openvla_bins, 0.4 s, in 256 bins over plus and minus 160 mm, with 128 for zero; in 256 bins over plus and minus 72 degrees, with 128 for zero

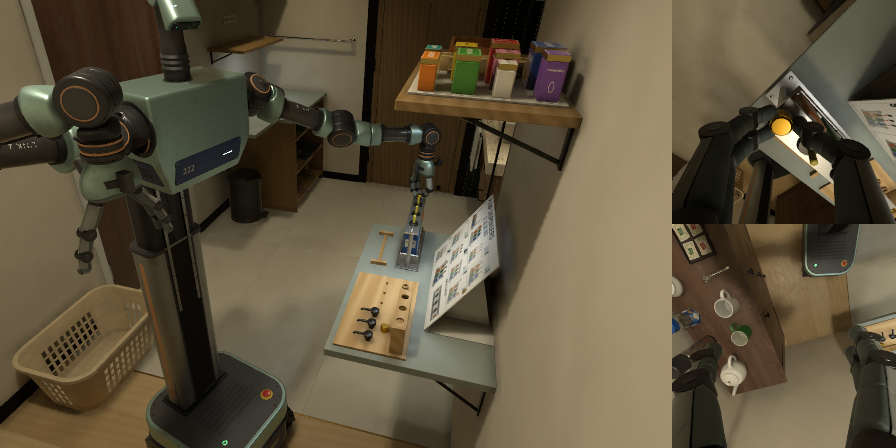R -342 29 707, -3 86 51, 50 -43 75, 126, tips 0 -75 146, 12 74 147, -12 74 147. L 317 -109 1621, -3 86 51, 47 46 -76, 14, tips 0 15 145, 12 -15 147, -12 -16 146. Base. Camera 882, 3 -86 -51

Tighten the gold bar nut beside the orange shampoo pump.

128 128 128 128 128 128 255 128 128 128 128 128 128 128 128 128 126 128 128 126 198 169 0 128 128 128 128 128 128 128 128 128 128 128 128
